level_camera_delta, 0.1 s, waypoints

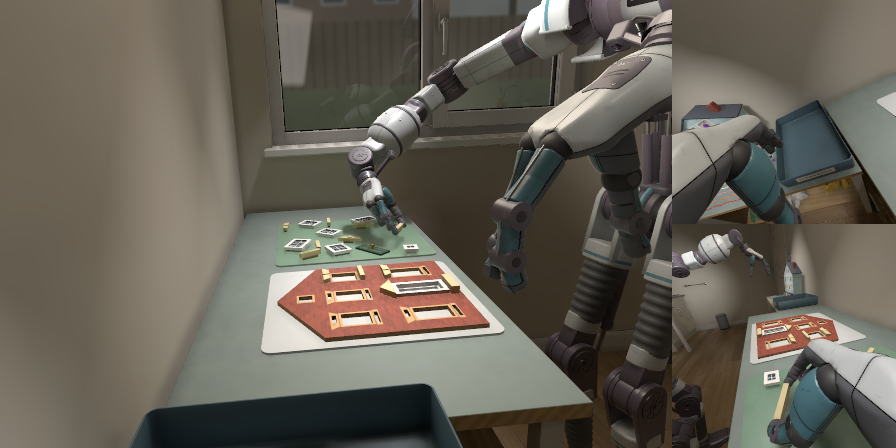R 162 361 1278, 55 80 -26, -40 -2 -92, 37, tips 22 18 153, 21 96 155, 9 54 84. L 200 136 376, 0 100 0, 95 0 30, 119, tips 21 13 152, 30 -130 154, 6 -130 154. Base. Camera 418, -1 26 96, 100 5 0

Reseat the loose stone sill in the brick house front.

R499510505497501490486t500505500i501496499m500500501 L500500500 B500500500
